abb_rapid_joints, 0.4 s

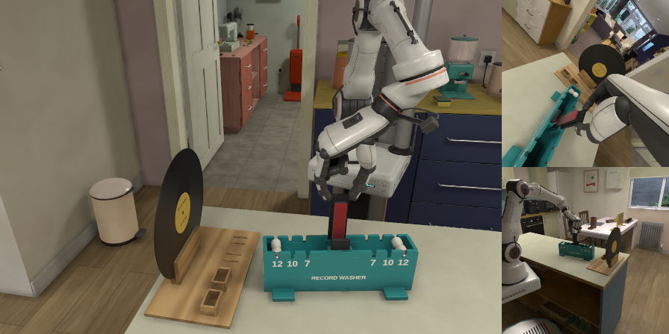R joints -28 20 88 -66 94 67, 617 146 1069, -9 -4 -99, 50 -86 -1, 19, tips 21 38 177, 21 93 178, 10 64 89, -15 60 79, -31 60 72. Torso joints 511. Base. Camera 1361 368 1491, -78 -47 -43, -51 86 -2
MoveAbsJ [-27.8,19.7,88.1,-65.8,94.4,66.8], vmax, fine, tool0;
g_MoveTo 19.2;
Set_thumb [20.9,38.2,176.6];
Set_index [21.1,93.3,177.8];
Set_middle [9.6,64.2,88.6];
Set_ring [-14.7,60.5,79.5];
Set_little [-31.4,59.5,72.2];
Set_torso [511.3];
Set_base [0.0,0.0,0.0];

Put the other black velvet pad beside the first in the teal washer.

MoveAbsJ [-27.8,20.0,89.0,-65.5,93.1,68.1], vmax, fine, tool0;
g_MoveTo 3.8;
Set_thumb [23.4,66.6,167.8];
Set_index [25.4,66.3,168.9];
Set_ring [-15.0,60.9,78.9];
Set_little [-30.7,59.5,72.3];
Set_base [0.1,0.0,0.0];
